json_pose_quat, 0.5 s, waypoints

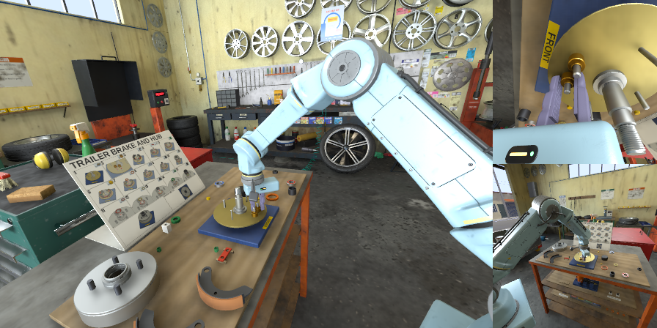R 623 10 70, -2 1 -100, 43 90 0, 18. Base. Camera 137 382 451, 76 -55 -36, -61 -79 -8
{"arm": {"position": [0.623, 0.010, 0.070], "rotation": [0.014, -0.220, -0.975, -0.004], "gripper": 0.018}, "base": [0.000, 0.000, 0.000]}

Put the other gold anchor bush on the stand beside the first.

{"arm": {"rotation": [0.017, -0.220, -0.975, -0.007], "gripper": 0.033}}
